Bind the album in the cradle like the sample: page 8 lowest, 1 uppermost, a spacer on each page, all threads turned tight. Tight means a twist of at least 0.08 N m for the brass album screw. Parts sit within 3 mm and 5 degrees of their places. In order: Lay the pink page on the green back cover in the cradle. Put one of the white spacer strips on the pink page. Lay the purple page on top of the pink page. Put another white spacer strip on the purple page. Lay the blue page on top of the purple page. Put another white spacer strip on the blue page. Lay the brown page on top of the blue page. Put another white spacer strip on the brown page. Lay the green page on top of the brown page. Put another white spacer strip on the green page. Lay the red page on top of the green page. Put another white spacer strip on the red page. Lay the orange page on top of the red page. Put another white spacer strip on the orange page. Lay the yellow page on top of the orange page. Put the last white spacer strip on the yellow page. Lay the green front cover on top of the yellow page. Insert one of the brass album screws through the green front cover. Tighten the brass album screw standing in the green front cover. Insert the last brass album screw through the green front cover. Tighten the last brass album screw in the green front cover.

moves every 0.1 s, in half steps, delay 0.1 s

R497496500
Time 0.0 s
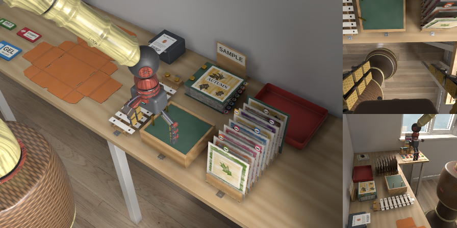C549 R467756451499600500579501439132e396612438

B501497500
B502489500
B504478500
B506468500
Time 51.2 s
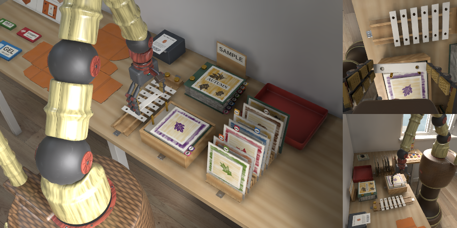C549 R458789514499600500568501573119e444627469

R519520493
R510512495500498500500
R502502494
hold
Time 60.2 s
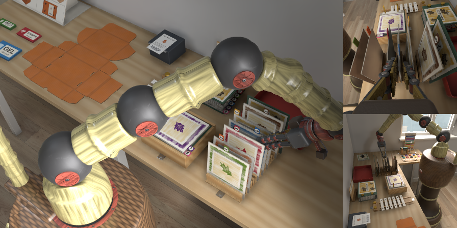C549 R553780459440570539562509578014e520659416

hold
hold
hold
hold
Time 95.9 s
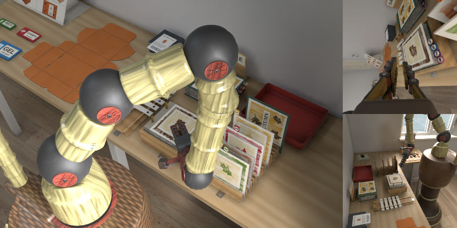C549 R484776471481544588529588462016e507646410

R450480576471486485540
R448486576472486484540
R449490575472486484540
R450494576471488485540
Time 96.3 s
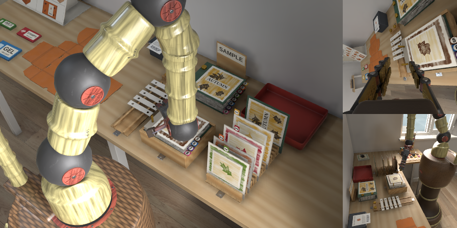C549 R473774488478565573543574448050e483627430

R453500576471488485540
R452504575472488484540
R453508576472486484540
R453512573471486485540
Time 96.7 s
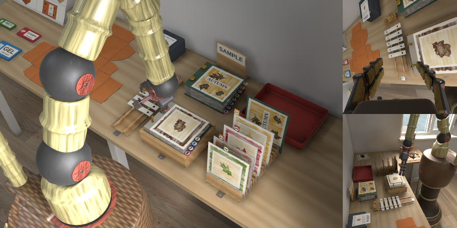C549 R463775505481582554556554437086e461619443

R459516563475488486540
R466516555478490489533
R470514548481492492500
R474514543484494491500
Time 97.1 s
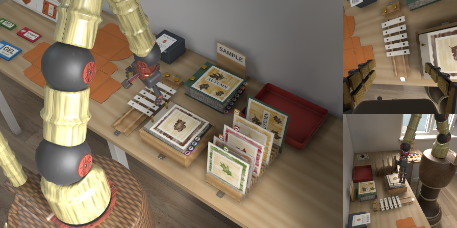C549 R454779519485593535566535434121e448619456

R476514537487494491500
R476514534487494494500
R476520534485494493500
R476530537482492490500
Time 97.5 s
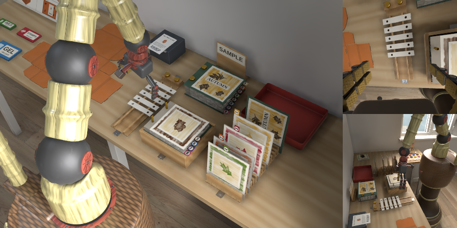C549 R448783528490597523571523434132e442623465

R476542534482492490500
R482556527484494491500
R490566515485494493500
R497574503490494494500
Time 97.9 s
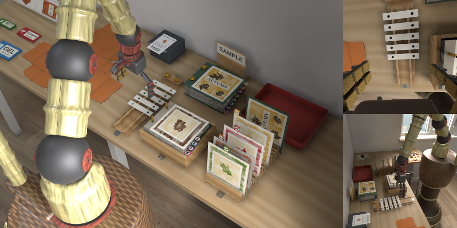C549 R444794536496600509576509435132e437633477

R498578496491496495500
R501580493491496495500
R502566494494496495500
R501534496
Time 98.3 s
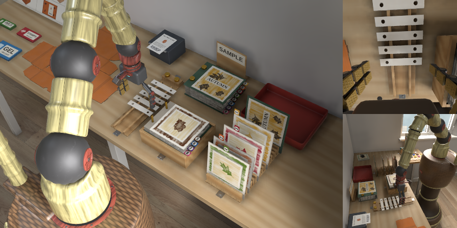C549 R444812536500600500578500438132e436647488

R500504497
hold
hold
hold
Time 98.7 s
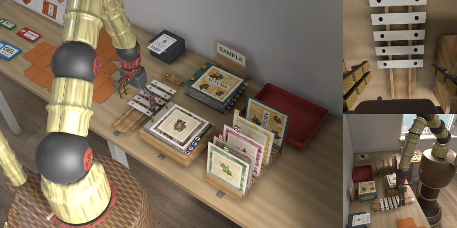C549 R444814536500600500579500438132e436651490

hold
R501498498
R503496497
R503496497
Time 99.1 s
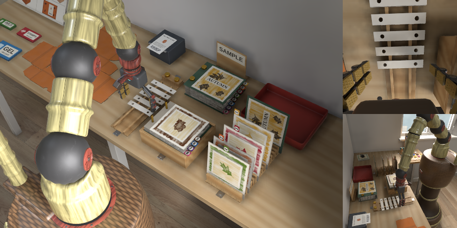C549 R444815536500600500579500438132e436651490

hold
hold
R500510497
R500522497
R500528497499502502500
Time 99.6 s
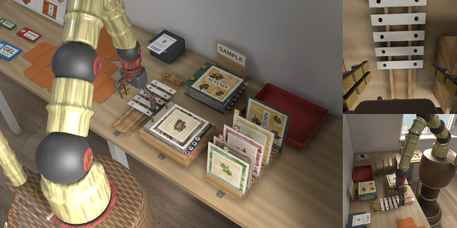C549 R444815536500600500579500438132e436652491

R501526498
R501516496
hold
hold
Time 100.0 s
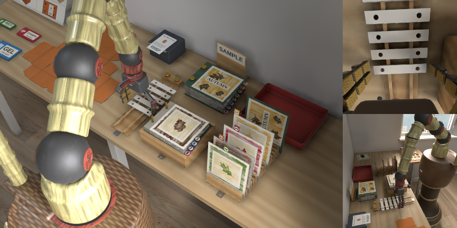C549 R444821536500600499578500438132e437657493

R500496497500500500480
hold
hold
hold
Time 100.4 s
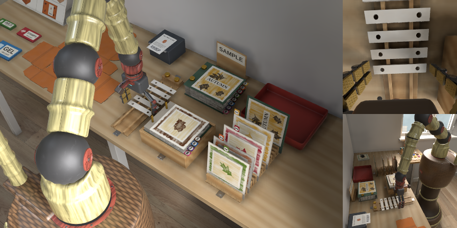C549 R444821536500600499578500438132e437657493

hold
hold
hold
hold
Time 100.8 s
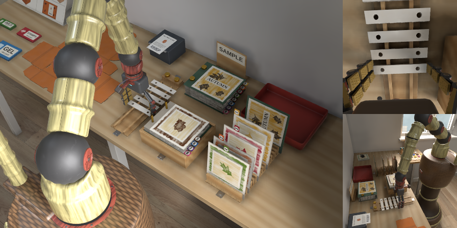C549 R444821536500600499578500438119e437657493

hold
hold
R500496497502500501490
R500494497
R503480497500498500500
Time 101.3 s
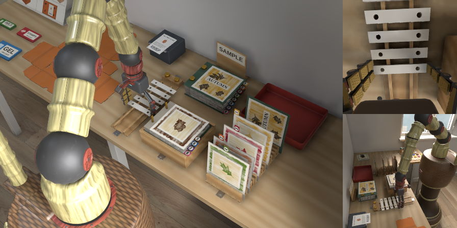C549 R444821536499600500578500438119e437657493

R501466498501496498500
R503458497501486498500
R504458493500476500500
R504458493499470502500
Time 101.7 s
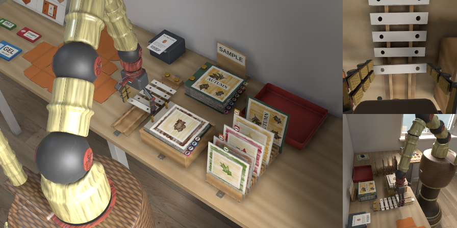C549 R445816536500600500581500442119e437652491

R507458492500466500500
R507458492500464500500
R505458491498466499500
R505458491498466499500
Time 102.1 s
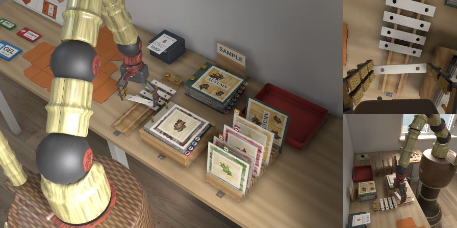C549 R446807534499600500593501464119e437645487

R505458491500464500500
R508458491500462500500
R510460488500462500500
R510464485500464500500
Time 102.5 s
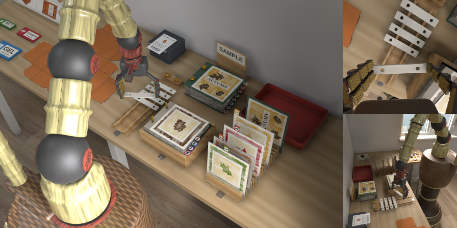C549 R447799533500600500600500491119e437639482

R510468485500464500500
R512472484500464500500
R513474482500466500500
R515478479500468500500
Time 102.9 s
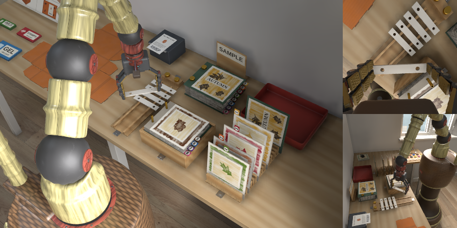C549 R449792530499600500598500519119e438634477

R517482477500468500500
R518488476500468500500
R519492474498468499500
R521494473498468499500
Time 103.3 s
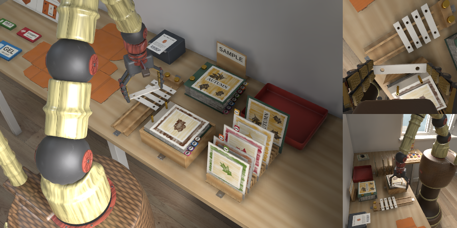C549 R453789526499600500590501543119e440630473

R522496471500468500500
R525496468500468500500
R525498468500468500500
R523500467500470500500
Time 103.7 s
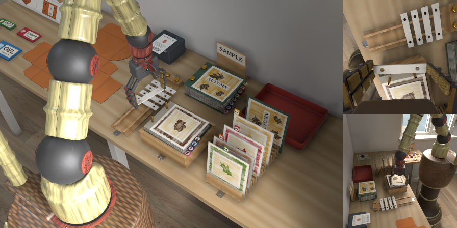C549 R457789520499600500577501564119e443629471

R522506469500472500500
R518514476501482498500
R513520482
R506512490500498500500
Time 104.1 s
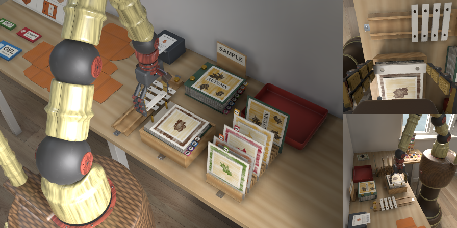C549 R462791514499600500563500578119e447629470

R501502496
hold
hold
hold
hold
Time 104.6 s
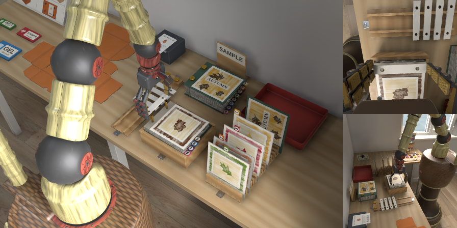C549 R463793513499600500562501579119e448630470

R501496496
hold
hold
hold
R509500489
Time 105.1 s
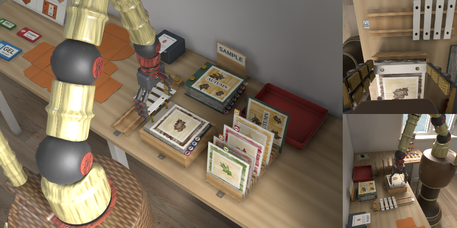C549 R463793513499600500562501578119e448630470

R517504483500502500500
R515506486
R507506492
R500508497
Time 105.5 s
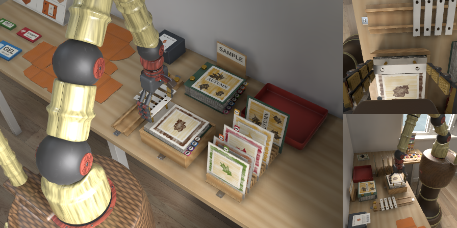C549 R465795511499600500563501578119e450630470

R498510499
R500506497
hold
hold
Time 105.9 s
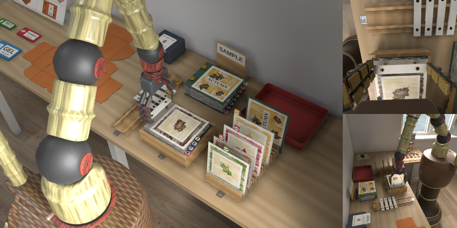C549 R465797511499600500563501578119e450632472

hold
R500510497
R500522497
R500528497
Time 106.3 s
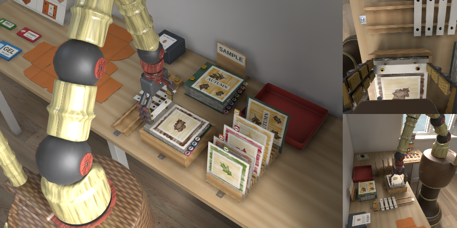C549 R465798511499600500563501578119e450633472

R500524497500500500510
R500512497500500500509
hold
hold
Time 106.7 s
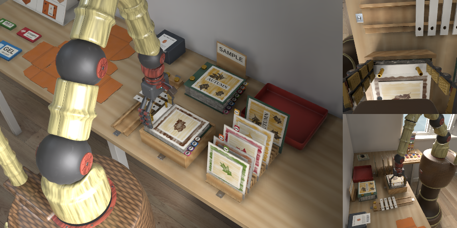C549 R465803511499600499563501578119e452637475

R501498496
hold
hold
hold
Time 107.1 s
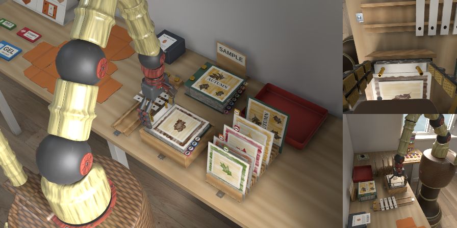C549 R465803511499600499563501578128e452637475

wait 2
R501450498
R504406495502500501460
R517392480505500504460
R531406461505500510460
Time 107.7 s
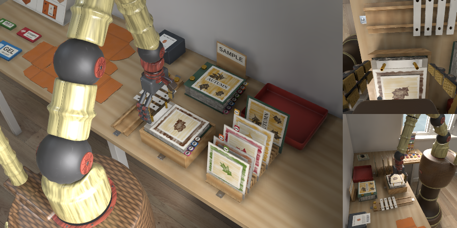C549 R466794511499600500563500578128e450630469

R547416451507500514500
R557422446510502516500
R558426442510502516460
R558428439510500516460
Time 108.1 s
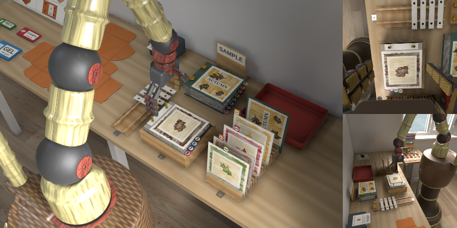C549 R474775501490599507563501578118e454617451

R558434436508500518460
R560444433508502518460
R564456431510502516460
R567468428510500516460
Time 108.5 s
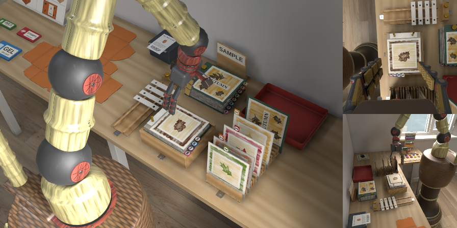C549 R487762488477596515563503578082e459610434

R569480425508500515460
R571488421508502515460
R572496419510502516460
R572500419508500518468
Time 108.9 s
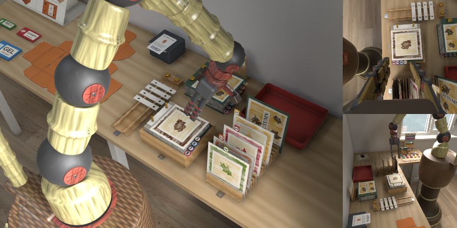C549 R502757473466591523563504577046e470611424

R570502418507500516500
R569502420508500515500
R568502421510500516500
R568504424508500515500
